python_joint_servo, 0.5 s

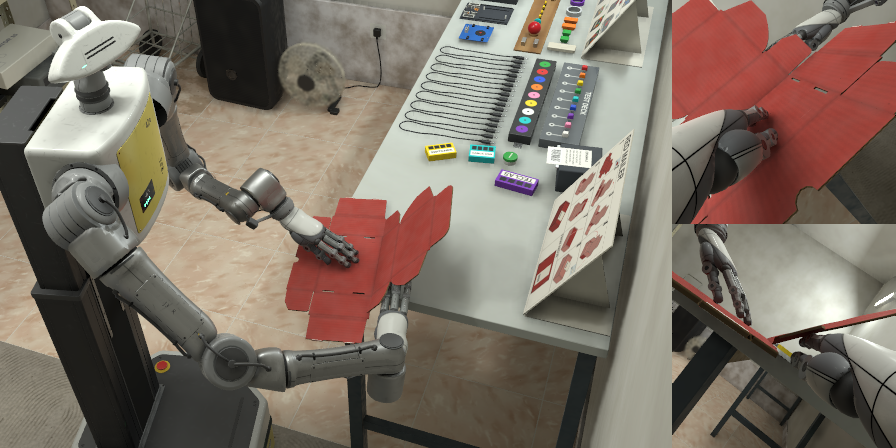R joints 40 23 -37 55 123 -63 -96, 639 -31 775, 3 65 -76, 2 76 65, 39, tips 30 105 101, 26 152 109, 5 167 109, -19 156 105. L joints -8 23 -40 129 -8 -71 33, 428 143 802, 8 -5 -100, -97 23 -9, 40, tips 30 -104 102, 29 -155 105, 4 -166 109, -19 -156 105. Torso joints 774. Base. Camera 742 -1289 2240, -13 73 -67, 99 13 -4
right.servo_j([0.697, 0.405, -0.641, 0.962, 2.151, -1.098, -1.669])
right.gripper.move(0.039)
right.move_thumb(0.030, 0.105, 0.101)
right.move_index(0.026, 0.152, 0.109)
right.move_middle(0.005, 0.167, 0.109)
right.move_ring(-0.019, 0.156, 0.105)
left.servo_j([-0.136, 0.409, -0.696, 2.259, -0.132, -1.239, 0.574])
left.gripper.move(0.040)
left.move_thumb(0.030, -0.104, 0.102)
left.move_index(0.029, -0.155, 0.105)
left.move_middle(0.004, -0.166, 0.109)
left.move_ring(-0.019, -0.156, 0.105)
torso.move(0.774)
base.move(0.000, 0.000, 0.000)

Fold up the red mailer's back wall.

right.servo_j([0.755, 0.562, -0.836, 1.305, 1.981, -0.986, -1.333])
right.gripper.move(0.042)
right.move_index(0.032, 0.160, 0.098)
right.move_middle(0.005, 0.166, 0.110)
left.servo_j([-0.109, 0.412, -0.700, 2.239, -0.082, -1.297, 0.563])
left.gripper.move(0.054)
left.move_thumb(0.026, -0.086, 0.118)
left.move_index(0.029, -0.154, 0.105)
left.move_middle(0.010, -0.157, 0.119)
